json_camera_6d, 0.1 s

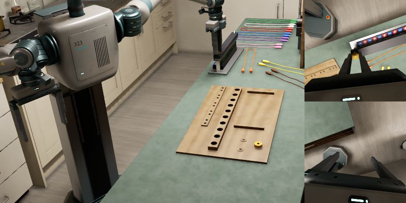R -348 87 1408, 11 88 47, -78 37 -50, 128. L 329 -256 2192, 12 88 46, 57 -44 69, 28. Base. Camera 960, -11 -88 -47
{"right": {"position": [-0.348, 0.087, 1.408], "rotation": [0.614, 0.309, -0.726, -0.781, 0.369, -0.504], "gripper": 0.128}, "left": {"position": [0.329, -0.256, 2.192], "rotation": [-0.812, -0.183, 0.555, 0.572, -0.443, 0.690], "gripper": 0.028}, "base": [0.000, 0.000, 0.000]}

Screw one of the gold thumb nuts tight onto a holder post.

{"right": {"position": [-0.348, 0.086, 1.408], "rotation": [0.614, 0.308, -0.726, -0.781, 0.369, -0.504], "gripper": 0.128}, "left": {"position": [0.327, -0.255, 2.193], "rotation": [-0.280, -0.424, 0.861, 0.953, -0.229, 0.197], "gripper": 0.000}, "base": [0.000, 0.000, 0.000]}
